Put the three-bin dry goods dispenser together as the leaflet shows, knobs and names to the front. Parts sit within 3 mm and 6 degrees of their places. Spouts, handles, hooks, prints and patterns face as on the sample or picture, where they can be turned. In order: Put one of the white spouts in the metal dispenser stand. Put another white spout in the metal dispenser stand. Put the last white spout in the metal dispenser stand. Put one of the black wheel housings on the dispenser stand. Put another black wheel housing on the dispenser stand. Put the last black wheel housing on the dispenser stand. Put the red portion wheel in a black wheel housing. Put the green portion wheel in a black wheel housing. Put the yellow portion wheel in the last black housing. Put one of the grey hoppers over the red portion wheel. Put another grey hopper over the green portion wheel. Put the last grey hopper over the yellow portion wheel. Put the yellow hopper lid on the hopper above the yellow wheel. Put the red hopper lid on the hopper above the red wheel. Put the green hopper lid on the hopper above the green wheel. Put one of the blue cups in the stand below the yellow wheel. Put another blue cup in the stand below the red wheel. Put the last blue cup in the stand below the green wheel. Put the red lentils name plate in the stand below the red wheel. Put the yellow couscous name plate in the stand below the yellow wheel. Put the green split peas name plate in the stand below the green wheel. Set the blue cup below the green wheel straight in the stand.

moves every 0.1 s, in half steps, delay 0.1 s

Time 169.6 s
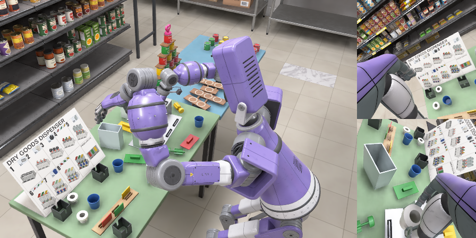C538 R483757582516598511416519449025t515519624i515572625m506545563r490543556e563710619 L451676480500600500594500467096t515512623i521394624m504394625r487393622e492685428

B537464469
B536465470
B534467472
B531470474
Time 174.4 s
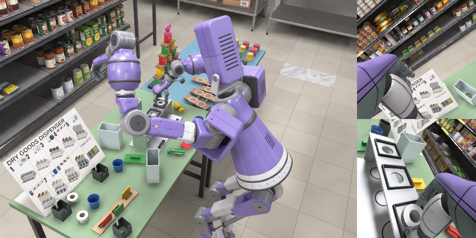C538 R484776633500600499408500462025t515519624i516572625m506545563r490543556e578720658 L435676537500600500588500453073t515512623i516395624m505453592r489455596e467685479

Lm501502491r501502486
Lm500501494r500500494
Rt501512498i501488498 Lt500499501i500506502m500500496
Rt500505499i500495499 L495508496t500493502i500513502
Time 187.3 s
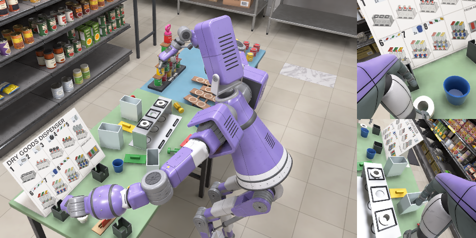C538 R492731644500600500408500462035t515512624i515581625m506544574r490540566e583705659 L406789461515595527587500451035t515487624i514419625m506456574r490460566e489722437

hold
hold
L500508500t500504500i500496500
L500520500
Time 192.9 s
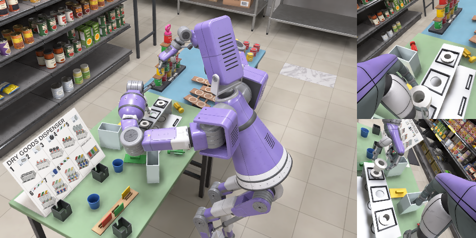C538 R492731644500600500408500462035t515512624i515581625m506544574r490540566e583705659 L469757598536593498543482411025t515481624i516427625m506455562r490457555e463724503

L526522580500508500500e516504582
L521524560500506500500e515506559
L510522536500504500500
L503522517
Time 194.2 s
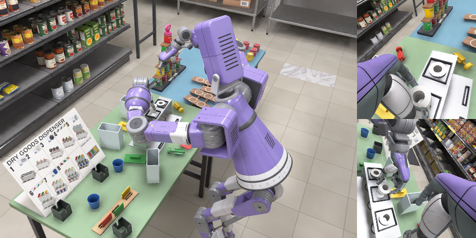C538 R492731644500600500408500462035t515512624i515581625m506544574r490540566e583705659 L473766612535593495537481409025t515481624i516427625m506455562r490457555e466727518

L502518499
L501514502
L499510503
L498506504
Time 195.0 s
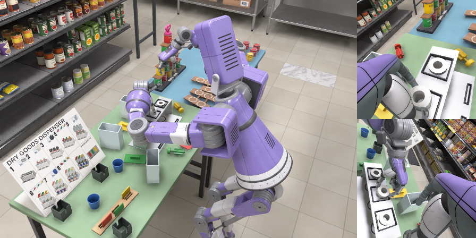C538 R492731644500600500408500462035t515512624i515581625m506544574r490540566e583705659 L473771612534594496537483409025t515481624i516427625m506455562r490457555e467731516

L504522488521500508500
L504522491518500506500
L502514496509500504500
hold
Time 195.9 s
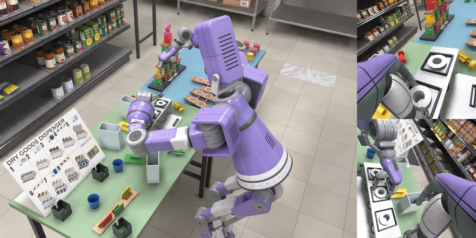C538 R492730644500600500408500462035t515512624i515581625m506544574r490540566e583705659 L474776610528595510538498407025t515481624i515427625m506455562r490457555e467736508

L500504500500500500500t500501500
Lt500502500i501498500
L500496500i500497500
L499484498t499505500i500494500m500501502r500501502
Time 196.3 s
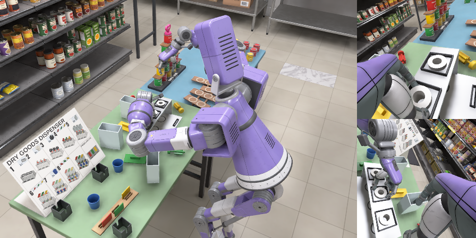C538 R492731644500600500408500462035t515512624i515581625m506544574r490540566e583705659 L474776610528595510538499407028t516483624i516426625m506455562r490457555e467736508

L500468500500502500500t499505500i499494500m500501506r500501505
L500460496499504503500t499503500m500501508r500501506e491472501
L494464483499508506500m500501507r500501505
L484472463497512507500m500500506r500501505
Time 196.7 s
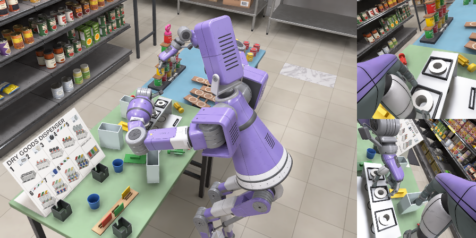C538 R492730644500600500408500462035t515512624i515581625m506544574r490540566e583705659 L473768609526596509535499406035t515488624i515419625m506457570r490459561e465732507

L474472439496518509500r500501504
L463466417497522514500r500501503
L457464404496526517500m500500501r500500502
L454464395497528518500
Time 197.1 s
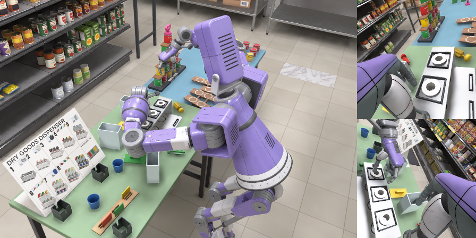C538 R492731644500600499408500462035t515512624i515581625m506544574r490540566e583705659 L466761591517598503520499402035t515488624i515419625m506456574r490460565e463727493

L450472392497530518500e504474411
L444484391497530518500e511478411
L439498394500530519500e517488417
L435510395500532519500
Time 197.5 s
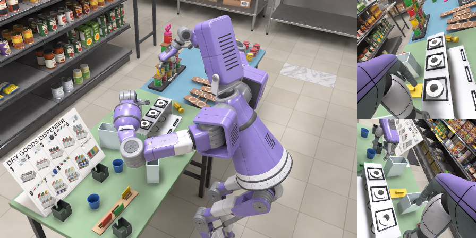C538 R492731644500600499408500462035t515512624i515581625m506544574r490540566e583705659 L453757567503600500498500400035t515488624i515419625m506457574r490460566e466723473

L432524401500532519500
L428534406503530520500
L426546412504530518500
L426552414504530518500
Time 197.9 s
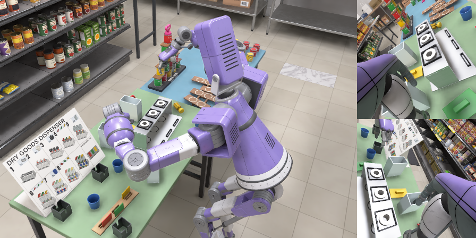C538 R492730644500600500408500462035t515512624i515581625m506544574r490540566e583705659 L437764546489599503475500403035t515488624i515419625m506457574r490460566e471725460

L425556417504528518500e514510477
L427558420506528517500e509510488
L434556428507526515500
L444548440506522513500
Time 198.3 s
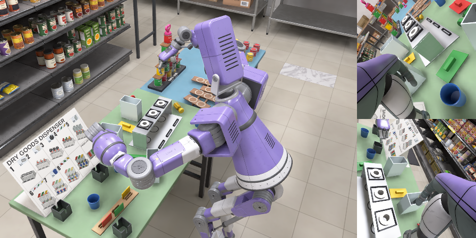C538 R492730644500600500408500462035t515512624i515581625m506544574r490540566e583705659 L421777529479597511455501410035t515488624i515419625m506457574r490460566e474728457

L462538458505516511500
L476532473503512508500
L488528489500508504500
L496524498499504503500
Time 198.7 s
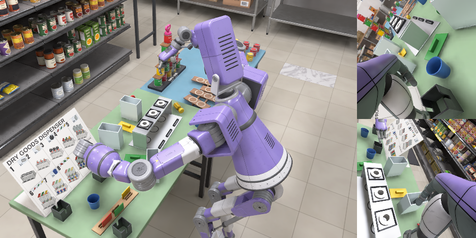C538 R492730644500600500408500462035t515512624i515581625m506544574r490540566e583705659 L415783523475595516447500415035t515488624i515419625m506457574r490460566e473731459

L500514500
L500504500
L500500500
hold
L500502500t500503500i500497500
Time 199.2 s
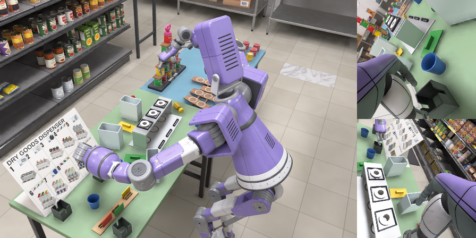C538 R492731644500600500408500462035t515512624i515581625m506544574r490540566e583705659 L415786522474595516446500416035t515488624i515419625m506457574r490460566e473732459

L501510502t500508500i500492500
L501520502
L501530502
L501534502
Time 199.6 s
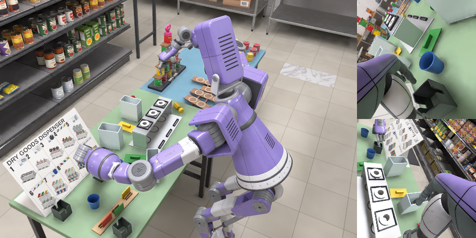C538 R492731644500600500408500462035t515512624i515581625m506544574r490540566e583705659 L415791523474595516446500416046t515495625i515411625m506457574r490460566e474734460

L500530500
L500522500
L500512500
hold
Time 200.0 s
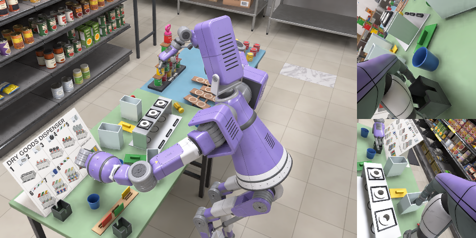C538 R492731644500600500408500462035t515512624i515581625m506544574r490540566e583705659 L415795523474595516446500416047t515495624i515411625m506457574r490460566e474736461

L500500500
hold
Lt500497500i500505500
Lt500495500i500507500
hold
Lt500496500i500506500
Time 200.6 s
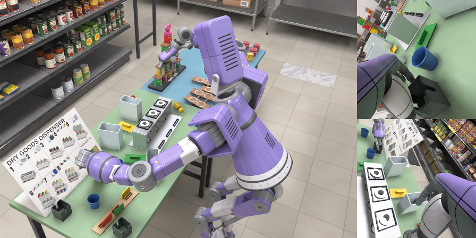C538 R492731644500600500408500462035t515512624i515581625m506544574r490540566e583705659 L415795523474595516446500416039t515491624i515418625m506457574r490460566e474736461

Lt500496500i500506500
hold
Lt500501500i500501500
Lt500496500i500504500r500500499
Lt501490499i501510499m500500497r500500497
Lt501485499i501514499
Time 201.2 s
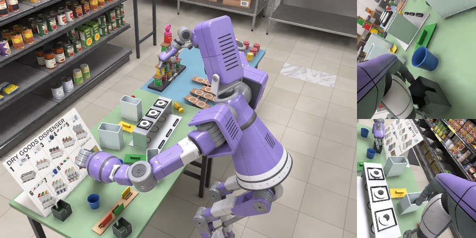C538 R492731644500600500408500462035t515512624i515581625m506544574r490540566e583705659 L415795523474595516446500416036t515490625i515422625m506457574r490459566e474736461

L500498500m500500497r500500497
L500490500t501484498i502515498m500500497r500500497
L500478500m500500497
L500456500503498501500m500500497r500500497e500476486
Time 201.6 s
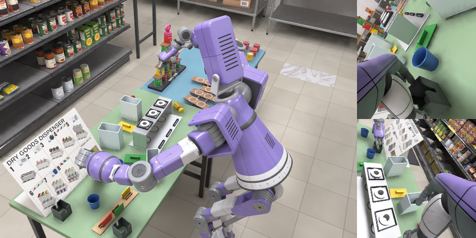C538 R492731644500600500408500462035t515512624i515581625m506544574r490540566e583705659 L415793523474595516446500416034t515488624i515422626m506457570r490459562e474735461

L500434500m500500497r500499497
L504418502504496502500
L509414511506496501500m500500497r500499497
L526420531507496500500
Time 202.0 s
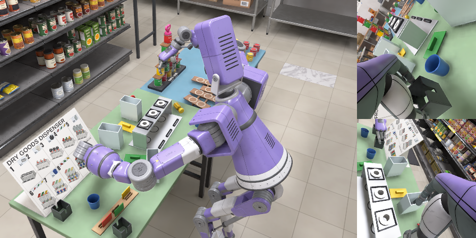C538 R492731644500600500408500462035t515512624i515581625m506544574r490540566e583705659 L416778523472594518449501414034t515488624i516422626m506456566r490459558e474728456

L545432554507494500500
L562450574506494501500m500499498r500499499
L574466588507494503500e501492494
L580474599508494502500e494494506
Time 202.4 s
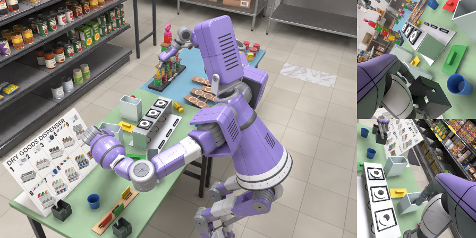C538 R492731644500600500408500462035t515512624i515581625m506544574r490540566e583705659 L429764540470593521453505412034t515488624i516422626m506456563r490457556e475726454

L583478599508494502500
L582480598508494502500
L582478598508494502500
L582478598507494500500
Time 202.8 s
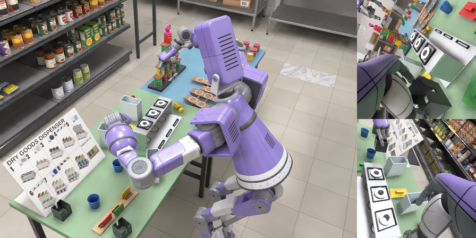C538 R492730644500600500408500462035t515512624i515581625m506544574r490540566e583705659 L444760559467591524456508411034t515488624i516422626m506455563r490457556e472727460

L582480598507494500500e473506563
L573484587507494500500e476506564
L561488573507494500500e483510560
L545496554506496501500
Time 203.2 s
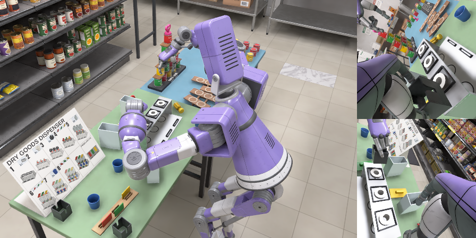C538 R492731644500600500408500462035t515512624i515581625m506544574r490540566e583705659 L461756579466590527460512409034t515488624i516422626m506455563r490457556e466729474

L527506533504498502500
L514518515503498501500
L505520504
L500514500
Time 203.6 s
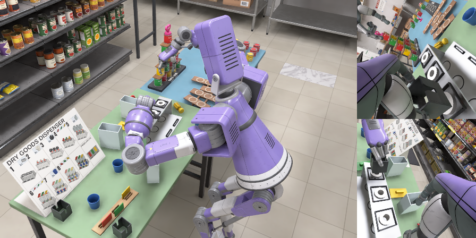C538 R492731644500600500408500462035t515512624i515581625m506544574r490540566e583705659 L466758586464589529462514409034t515488624i516422626m506455563r490457556e466732478

L499506498
hold
hold
L500508500502500499500
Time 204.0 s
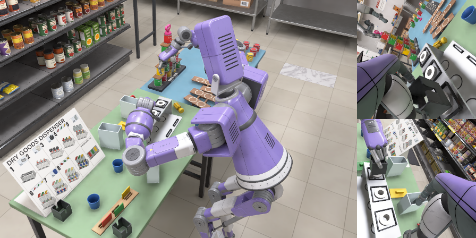C538 R492731644500600500408500462035t515512624i515581625m506544574r490540566e583705659 L466759585464589529462514409034t515488624i516422626m506455563r490457556e466732478

L502516499
L502516499
L499510498
L501508497
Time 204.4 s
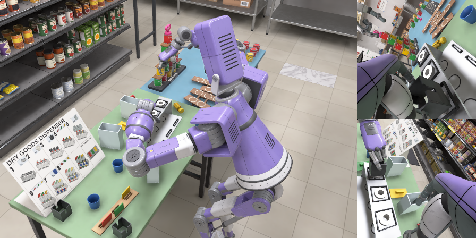C538 R492731644500600500408500462035t515512624i515581625m506544574r490540566e583705659 L466762585464589530462515409034t515488624i516422626m506455563r490457556e467734477

L502506496499500498500
L501508502493502497500
L496512509485502495500
L493512516476500491500
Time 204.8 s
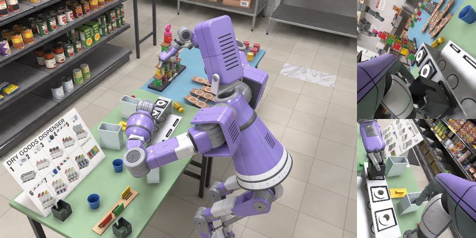C538 R492730644500600500408500462035t515512624i515581625m506544574r490540566e584705659 L466764586467591525461511409034t515487624i516422626m506455563r490457556e466733480

L492510517472500489500
L496506512481502493500t502485499i500516497
hold
L502498499500500500500
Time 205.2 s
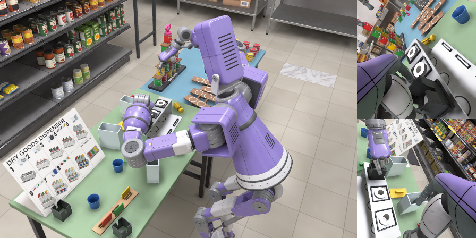C538 R492731644500600500408500462035t515512624i515581625m506544574r490540566e583705659 L465766588472595513461501408034t516488624i515422625m506455563r490457556e464731488

hold
Lt501488499i502511499
Lt500496500i501504500
L500502500t500501500i500499500
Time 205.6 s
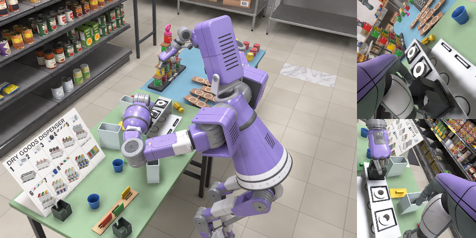C538 R492731644500600500408500462035t515512624i515581625m506544574r490540566e583705659 L466766588472595513461501408035t516488625i515422625m506455563r490457556e464731487

hold
L500500500t500502500i500499500
L500492500500498500500t500503500i500498500
L500478500499496498500t500506500i500493500m500500502r500501502
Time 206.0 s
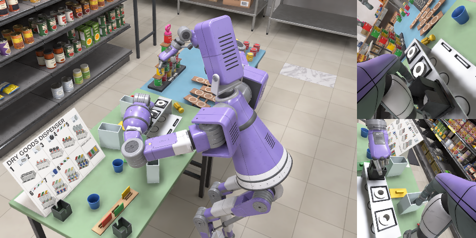C538 R492731644500600500408500462035t515512624i515581625m506544574r490540566e583705659 L466766588472595513461501408038t516490625i514420625m506455563r490457556e464731487

L500460500499490498500t499510500i500488500m500501506r500501505
L498442501500484496500t499510500i500487500m500502507r500501505
L498426501499474494500t500505500i501492500m500501507r500501506e490458514
L497424499499466494500m500500505r500501505e491452515
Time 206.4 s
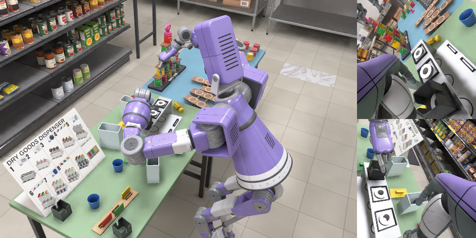C538 R492731644500600500408500462035t515512624i515581625m506544574r490540566e583705659 L465753588474596509474502404055t515501625i514406626m506457570r490459561e463725489

L490436487497460492500m500499504r500501504
L480456475499456491500
L465476456499450491500r500500501
L456490440500448488500
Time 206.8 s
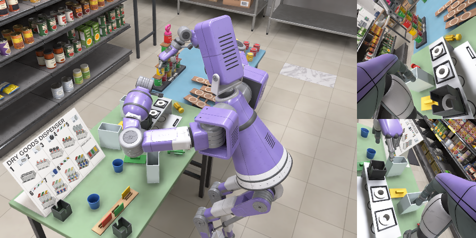C538 R492731644500600500408500462035t515512624i515581625m506544574r490540566e584705659 L462743583477597501502501400055t516501625i515406626m506456574r490460565e462718487

L448502431503446489500
L445514426503446489500
L444520424503448489500
L441526419504448491500e519502432
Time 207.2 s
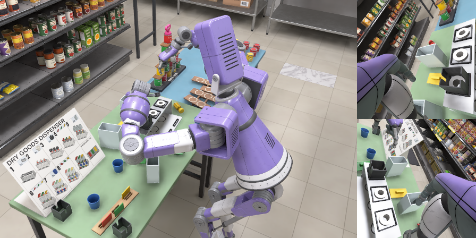C538 R492731644500600500408500462035t515512624i515581625m506544574r490540566e584705659 L452745568487599495542501409055t516501625i515406626m506456574r490459566e465720474

L439528417505448492500
L441530416506448491500
L441530416507448493500
L441530416506450494500
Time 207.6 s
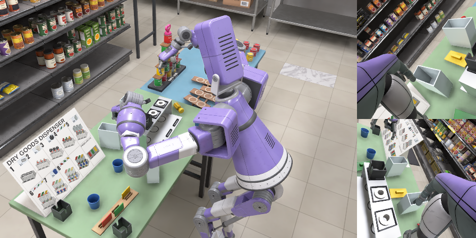C538 R492730644500600500408500462035t515512624i515581625m506544574r490540566e583705659 L439751549496600497574501433055t516501625i515406626m506456574r490459566e471721460

L442530418507450496500
L441532416509448495500
L441532416510448496500e525494461
L441530416511448498500
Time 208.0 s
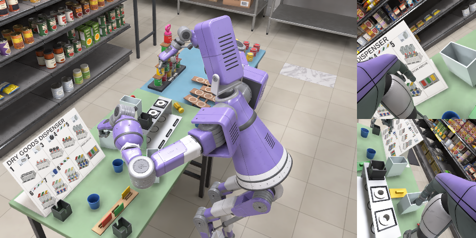C538 R492730644500600500408500462035t515512624i515581625m506544574r490540566e583705659 L426758531500600503594500466055t516501625i515406626m506456574r490459566e477721450

L442530414511448498500
L444530417509450499500
L443532415510448501500
L443532415510448501500
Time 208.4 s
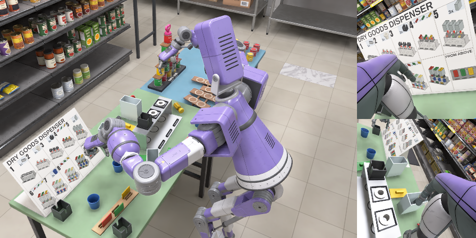C538 R492731644500600500408500462035t515512624i515581625m506544574r490540566e583705659 L414764513499599511600500505055t516501625i515406626m506456574r490459566e481721445

L445530419509450504500
L445530419509450504500
L444532417509448504500e498504504
L445532419509448506500e494506509
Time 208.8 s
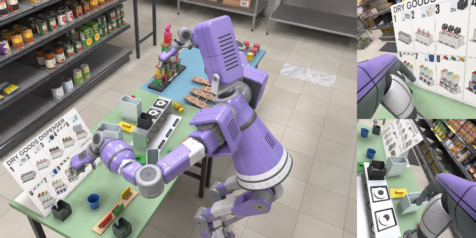C538 R492730644500600500408500462035t515512624i515581625m506544574r490540566e584705659 L401771494492598517590500543055t516501625i515406626m506456574r490459566e482722444

L445532419507448507500e493510511
L449534421507450507500
L455530431507456507500
L462528443504462507500
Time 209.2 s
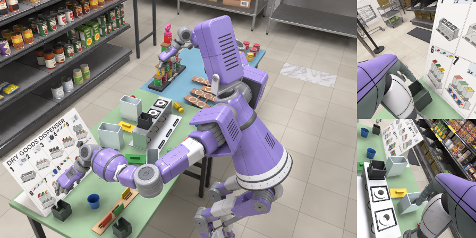C538 R492731644500600500408500462035t515512624i515581625m506544574r490540566e583705659 L388779475479596518564499576055t516501625i515406626m506456574r490459566e480725447

L473524460501470506500
L485522479502478503500
L492522491501488502500
L499522498498494501500
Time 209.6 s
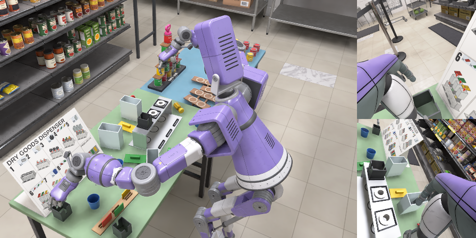C538 R492731644500600500408500462035t515512624i515581625m506544574r490540566e583705659 L383784468474595516550499586055t516501625i515406626m506456574r490459566e477728452

L501514502
L500504500500500500500
L500500500
hold
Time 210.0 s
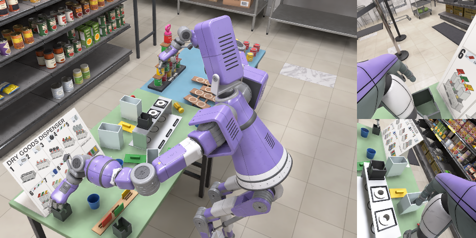C538 R492730644500600500408500462035t515512624i515581625m506544574r490540566e583705659 L383786468473595515549500587055t516501625i515406626m506456574r490459566e477729452

L500502500t500499500i500502500
L500510500t500497500i500504500
L501520502i500504500
L501530502t500497500i500504500
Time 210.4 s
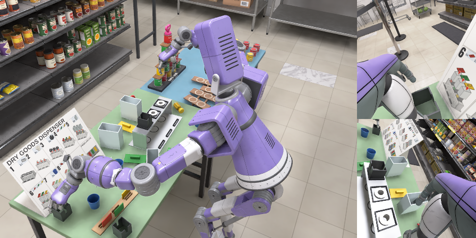C538 R492731644500600500408500462035t515512624i515581625m506544574r490540566e583705659 L383789469473595515549500587050t516498625i515410626m506456574r490459566e477730453

L501534502t499497500i500504500
L500530500i500504500
L500520500t500497500i500504500
L502512499t500497500i500504500
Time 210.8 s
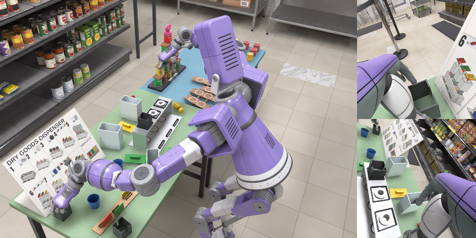C538 R492731644500600500408500462035t515512624i515581625m506544574r490540566e583705659 L383794469473595515549500587045t515495625i515414626m506456574r490459566e477733454

Li500504500
Lt500497500i500505500
Li500505500
Lt500497500i500505500
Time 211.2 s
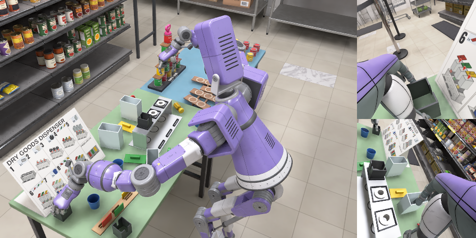C538 R492731644500600500408500462035t515512624i515581625m506544574r490540566e583705659 L384795469473595515549500587039t515492625i515420626m506456574r490459566e477733454

Lt500497500i500505500
Li500505500
Lt500501500i500501500
Lt500495500i500506499m500500499r500500499
Lt501488499i501511498m500500497r500500497
Lt501485499i501514498
